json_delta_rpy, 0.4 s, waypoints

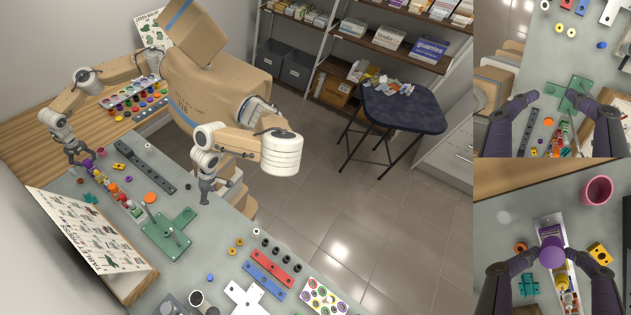R 466 -432 89, 0 0 -100, -95 30 0, 32, tips 0 -24 146, 0 24 146. L 286 245 301, 1 0 -100, 93 36 1, 37, tips 0 27 146, 0 -27 147. Base. Camera 565 556 1081, -49 -35 -80, -62 78 4

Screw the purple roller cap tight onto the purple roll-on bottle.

{"right": {"position": {"x": 0.3, "y": -0.5, "z": -0.3}, "rotation": {"roll": 0.1, "pitch": 0.1, "yaw": -46.7}, "grip": 0.12, "thumb": {"thumb_x": 0.0, "thumb_y": 19.5, "thumb_z": -7.5}, "index": {"index_x": 0.0, "index_y": -28.4, "index_z": -11.8}}, "left": {"position": {"x": -0.3, "y": -0.4, "z": 0.2}, "thumb": {"thumb_x": 0.0, "thumb_y": -0.6, "thumb_z": -0.1}, "index": {"index_x": 0.0, "index_y": -0.1, "index_z": -0.1}}}
